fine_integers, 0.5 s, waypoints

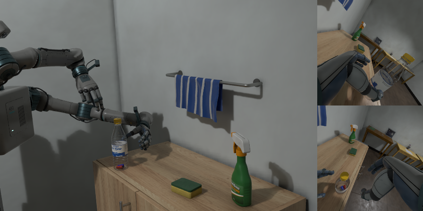R 489 -14 283, 16 11 -98, 55 -84 -1, 55, tips 15 12 122, 24 83 123, 6 83 123, -8 31 78, -18 32 70. L 597 84 104, -52 -82 -23, -85 53 0, 90, tips 15 5 122, 21 -99 120, 4 -101 123, -12 -101 119, -28 -98 100. Camera 946 -1312 561, -16 97 -21, 99 15 -5
48862,-1380,28299,-29363,-8751,-2877,5519,1516,1245,12179,2392,8267,12266,613,8261,12273,-835,3147,7819,-1814,3219,7031,59696,8388,10421,8966,-16294,7155,8956,1536,473,12212,2146,-9912,12025,375,-10054,12308,-1246,-10054,11916,-2783,-9810,10031

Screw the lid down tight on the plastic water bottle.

48830,-1410,28358,-29332,-8735,-2794,5625,1522,1194,12162,2417,8275,12251,606,8276,12262,-835,3138,7777,-1781,3297,6952,61989,11971,12221,8972,-16307,7141,9025,1536,546,12235,2151,-9893,12030,381,-10050,12312,-1338,-10025,12008,-2786,-9808,9991
